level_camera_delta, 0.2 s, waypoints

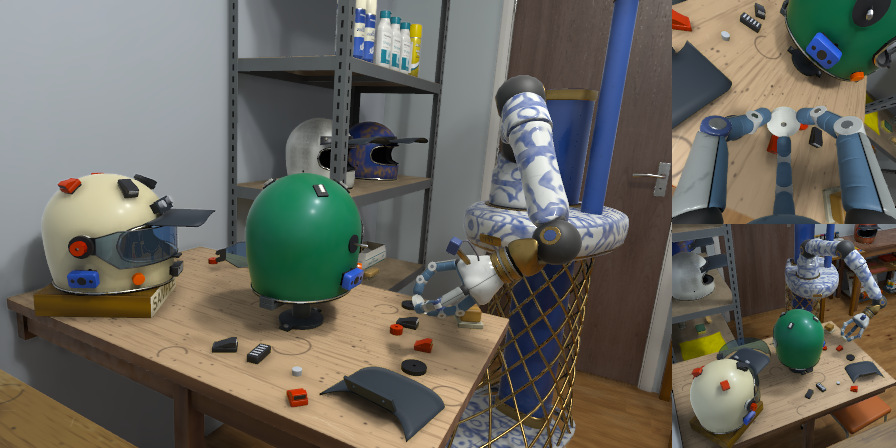R 182 318 824, -74 58 33, 38 -4 92, 34, tips 0 -25 146, 21 12 146, -22 13 146. Base. Camera 429, 1 21 98, 100 -5 0

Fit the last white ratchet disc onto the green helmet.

R474467525511505527485t500504499i495497498m505497498 B500500500
